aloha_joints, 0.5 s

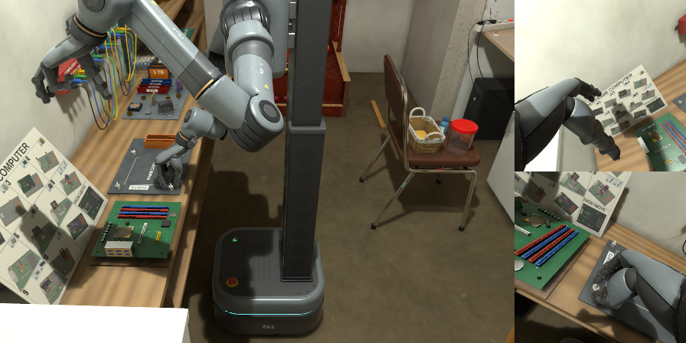R joints 24 8 -91 91 -13 -75 109, 315 180 29, -6 26 -97, 100 -2 -6, 5, tips 16 32 124, 25 62 126, 6 44 68, -13 42 61. L joints -14 66 49 132 79 -96 20, 407 449 473, 0 0 -100, -100 0 0, 96, tips 17 13 122, 29 -106 123, 6 -107 125, -13 -40 67. Torso joints 762. Base. Camera 34 1249 872, 1 -80 -60, -100 0 0
[-0.241, 1.160, 0.862, 2.299, 1.385, -1.682, 0.351, 1.00, 0.017, 0.013, 0.122, 0.029, -0.106, 0.123, 0.006, -0.107, 0.125, -0.013, -0.040, 0.067, 0.420, 0.140, -1.595, 1.589, -0.231, -1.313, 1.911, 0.05, 0.016, 0.032, 0.124, 0.025, 0.062, 0.126, 0.006, 0.044, 0.068, -0.013, 0.042, 0.061, 0.762, 0.000, 0.000, 0.000]

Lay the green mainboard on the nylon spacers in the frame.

[-0.242, 1.159, 0.862, 2.299, 1.385, -1.682, 0.351, 1.00, 0.017, 0.013, 0.122, 0.029, -0.106, 0.123, 0.006, -0.107, 0.125, -0.013, -0.040, 0.068, 0.420, 0.140, -1.595, 1.589, -0.231, -1.313, 1.911, 0.11, 0.017, 0.027, 0.124, 0.025, 0.065, 0.125, 0.006, 0.044, 0.074, -0.013, 0.041, 0.066, 0.762, 0.000, 0.000, 0.000]
